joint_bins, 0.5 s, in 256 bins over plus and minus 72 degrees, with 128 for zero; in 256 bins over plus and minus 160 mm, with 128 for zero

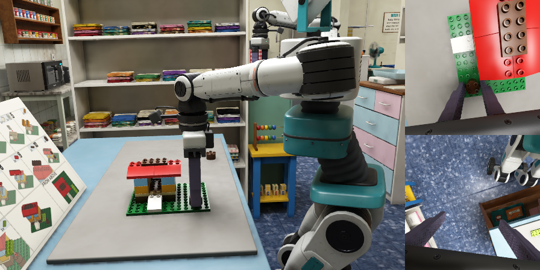R joints -7 114 30 112 -59 100 -147, 341 -377 1080, 0 0 -100, 0 100 0, 128. L joints 71 109 -77 129 -89 82 50, 259 453 876, 0 0 -100, 48 -88 0, 36. Torso joints 322. Base. Camera -87 1135 1222, 41 -88 -25, -91 -42 -3

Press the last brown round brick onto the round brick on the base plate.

128 128 128 128 128 128 128 255 130 128 134 129 132 134 129 96 128 128 128 128
